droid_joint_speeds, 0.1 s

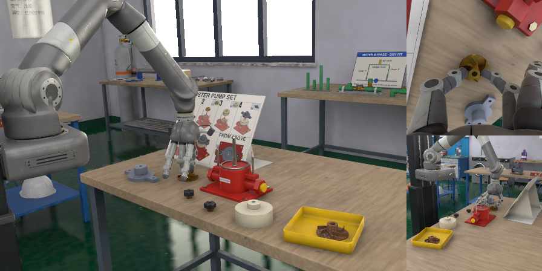R joints -33 47 -23 104 16 43 126, 569 127 32, -4 -3 -100, -80 -60 5, 30, tips 0 -28 175, 30 119 162, 0 26 178, -30 125 157. Torso joints 789. Base. Camera -169 -1080 484, 54 81 -23, 82 -57 -5

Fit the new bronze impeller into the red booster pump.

[0.00, 0.00, 0.00, 0.00, 0.00, 0.00, 0.00, 0.83, 0.000, 0.025, 0.001, 0.000, 0.000, 0.000, 0.000, -0.034, 0.001, 0.000, 0.000, 0.000, 0.000, 0.000, 0.000, 0.00]
